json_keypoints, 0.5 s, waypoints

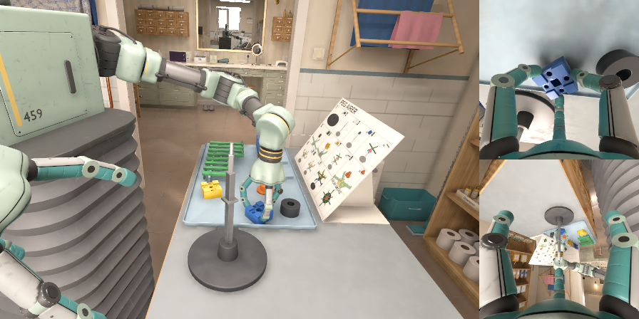R 350 -233 268, 18 55 -82, -70 65 29, 142, tips 0 -82 147, 71 41 146, -71 41 146. L 485 215 35, -6 -6 -100, 65 76 -8, 55, tips 0 29 146, 35 -19 146, -33 -18 147. Base. Camera 552 -400 471, -19 88 -43, 97 24 5
{"right": {"points": [328.5, -299.3, 365.6, 406.5, -285.7, 244.4, 292.6, -180.4, 291.3], "thumb": [0.0, -82.2, 146.7], "index": [71.5, 41.2, 146.5], "middle": [-71.4, 41.3, 146.2]}, "left": {"points": [491.7, 222.2, 154.2, 509.1, 242.9, 31.5, 460.7, 186.4, 37.8], "thumb": [0.0, 28.7, 146.1], "index": [34.9, -19.4, 146.3], "middle": [-32.8, -18.0, 146.5]}, "base": [0.0, 0.0, 0.000]}

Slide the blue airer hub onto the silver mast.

{"right": {"points": [328.3, -299.3, 365.7, 406.4, -285.7, 244.4, 292.4, -180.3, 291.3], "thumb": [0.0, -82.9, 146.7], "index": [71.3, 40.5, 146.4], "middle": [-71.3, 41.3, 146.2]}, "left": {"points": [491.6, 221.7, 171.9, 503.5, 235.9, 49.9, 466.1, 192.4, 54.8], "thumb": [0.0, 15.2, 140.7], "index": [13.4, -8.4, 139.3], "middle": [-11.3, -7.1, 139.1]}}
